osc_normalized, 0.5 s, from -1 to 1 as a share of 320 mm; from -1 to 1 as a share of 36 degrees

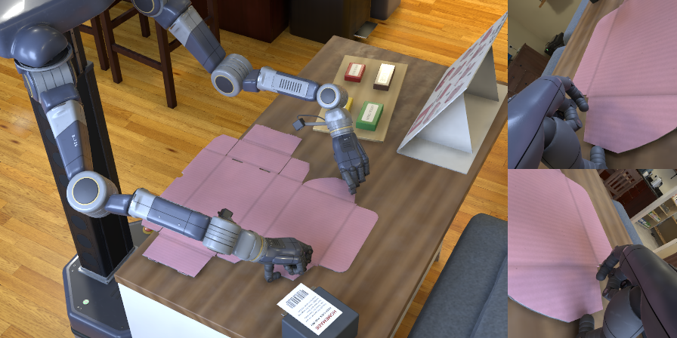R 696 -211 2, 22 7 -97, 64 74 20, 30, tips 15 16 107, 16 78 108, 6 44 74, -10 40 66, -21 39 60. L 703 104 3, 22 -7 -97, -61 77 -19, 30, tips 14 -15 107, 16 -77 107, 6 -44 75, -10 -41 66, -21 -39 59. Base. Camera 1186 -1169 1320, -38 63 -68, 88 48 -4

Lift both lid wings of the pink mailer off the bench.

[-0.003, 0.004, 0.021, 0.188, -0.075, 0.006, 0.41, 0.004, 0.001, -0.001, 0.000, 0.000, 0.000, 0.000, 0.000, 0.000, 0.000, 0.000, 0.000, 0.000, 0.000, 0.000, 0.000, -0.006, 0.019, -0.193, -0.062, -0.010, 0.43, 0.005, -0.002, -0.002, 0.000, 0.000, 0.000, 0.000, 0.000, 0.000, 0.000, 0.000, 0.000, 0.000, 0.000, 0.000, 0.000, 0.000, 0.000]
